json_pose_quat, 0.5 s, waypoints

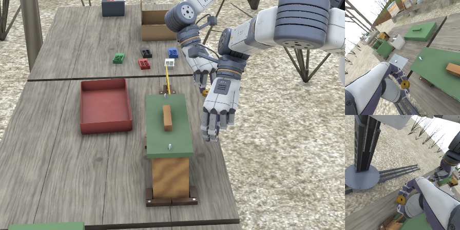R 490 -128 169, 0 -1 -100, -53 85 -1, 19, tips 14 30 124, 24 64 125, 6 64 125, -10 43 56, -22 41 51. L 504 133 176, 0 0 -100, -45 -89 0, 18, tips 17 -30 124, 25 -64 126, 5 -61 125, -10 -43 56, -22 -42 51. Base. Camera 679 1349 850, -5 -89 -45, -100 7 -1
{"right": {"position": [0.490, -0.128, 0.169], "rotation": [0.000, -0.274, 0.962, -0.004], "gripper": 0.019, "thumb": [0.014, 0.030, 0.124], "index": [0.024, 0.064, 0.125], "middle": [0.006, 0.064, 0.125], "ring": [-0.010, 0.043, 0.056], "little": [-0.022, 0.041, 0.051]}, "left": {"position": [0.504, 0.133, 0.176], "rotation": [0.002, -0.973, 0.230, 0.000], "gripper": 0.018, "thumb": [0.017, -0.030, 0.124], "index": [0.025, -0.064, 0.126], "middle": [0.005, -0.061, 0.125], "ring": [-0.010, -0.043, 0.056], "little": [-0.022, -0.042, 0.051]}, "base": [0.000, 0.000, 0.000]}

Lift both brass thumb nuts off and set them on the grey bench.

{"right": {"position": [0.458, -0.120, 0.127], "rotation": [-0.002, 0.131, 0.991, 0.002], "gripper": 0.005, "thumb": [0.016, 0.047, 0.118], "index": [0.022, 0.055, 0.122], "middle": [0.006, 0.055, 0.123], "ring": [-0.010, 0.044, 0.055], "little": [-0.021, 0.041, 0.051]}, "left": {"position": [0.482, 0.128, 0.123], "rotation": [0.003, -0.824, 0.566, -0.001], "gripper": 0.003, "thumb": [0.018, -0.048, 0.118], "index": [0.022, -0.053, 0.122], "middle": [0.005, -0.056, 0.123], "ring": [-0.010, -0.042, 0.056]}}
